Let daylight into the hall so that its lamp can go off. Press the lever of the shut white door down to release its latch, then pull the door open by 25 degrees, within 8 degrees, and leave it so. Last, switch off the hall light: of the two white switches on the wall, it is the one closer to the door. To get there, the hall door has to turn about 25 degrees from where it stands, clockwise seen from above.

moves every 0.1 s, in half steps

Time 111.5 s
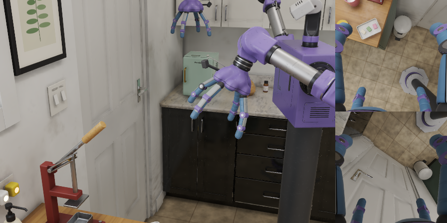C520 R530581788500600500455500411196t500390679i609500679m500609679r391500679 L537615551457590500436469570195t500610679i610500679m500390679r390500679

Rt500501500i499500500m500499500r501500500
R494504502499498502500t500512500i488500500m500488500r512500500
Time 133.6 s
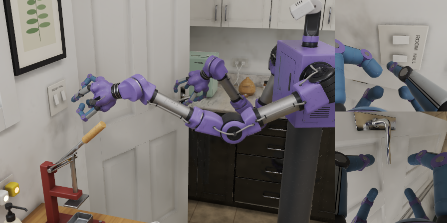C520 R523661755450572548489550414100t500441679i559500679m500560679r441500679 L407619612408526530461431439015t500500679i534500632m500465632r466500632

hold
L497502503
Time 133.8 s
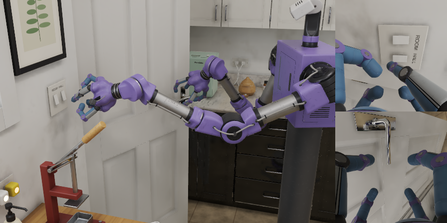C520 R523661755450572548489550414100t500441679i559500679m500560679r441500679 L407619612408526530461431439015t500500679i534500632m500465632r466500632

L493502506
L488502510
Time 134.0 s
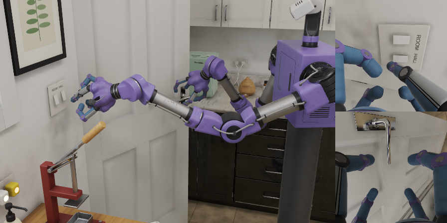C520 R523661755450572548489550414100t500441679i559500679m500560679r441500679 L407619612408526530461432439015t500500679i534500632m500465632r466500632

L484502511
L479502512
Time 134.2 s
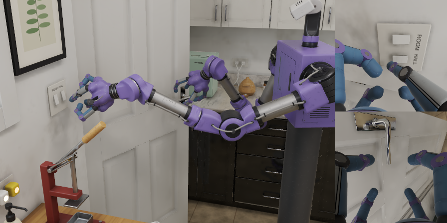C520 R523661755450572548489550414100t500441679i559500679m500560679r441500679 L405620613408526530461432439015t500500679i534500632m500465632r466500632

L474502512
L474500510
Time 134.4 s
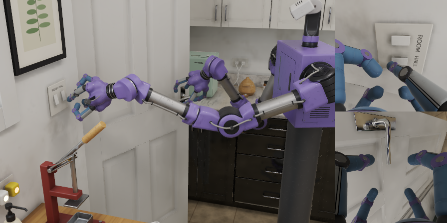C520 R523661755450572548489550414100t500441679i559500679m500560679r441500679 L401620615408526530461431439015t500500679i534500632m500465632r466500632

L479500508
L485500506
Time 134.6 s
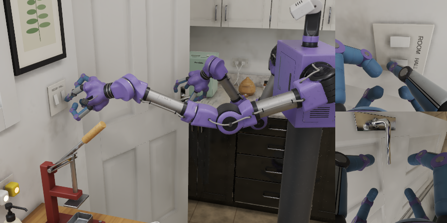C520 R523661755450572548489550414100t500441679i559500679m500560679r441500679 L399620615408526530461431439014t500499679i534500632m500465632r466500632

L491500505
hold
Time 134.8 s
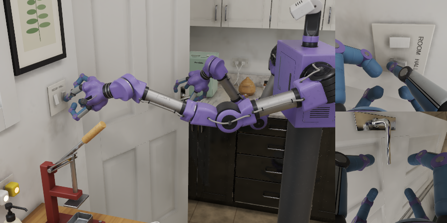C520 R522661755450572548489550414100t500441679i559500679m500560679r441500679 L399620616408526530461431439014t500499678i534500632m500465632r466500632

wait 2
Lt500502501
hold
L499500502
hold
L499500502
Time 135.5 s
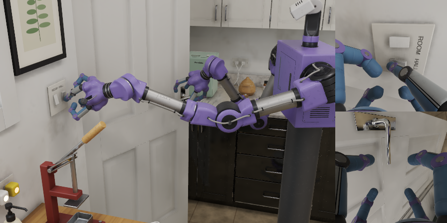C520 R523661754450572548489550414100t500441679i559500679m500560679r441500679 L399620616408526530461431439014t500499678i534500632m500465632r466500632

hold
Lt500502501
hold
L502500501
L512500499t500503501
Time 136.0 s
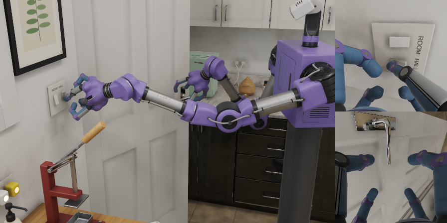C520 R523661754450572548489550414100t500441679i559500679m500560679r441500679 L399620616408526530461431439014t500500678i534500632m500465632r466500632

L527498492
L542498486t500499500
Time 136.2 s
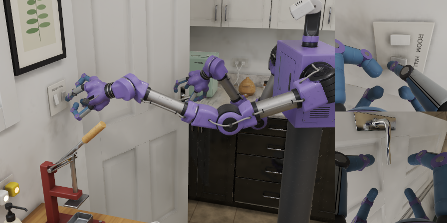C520 R523661755450572548489550414100t500441679i559500679m500560679r441500679 L401620616408526530461431439017t500502679i534500632m500465632r466500632

L557498480
L572494475t500498499
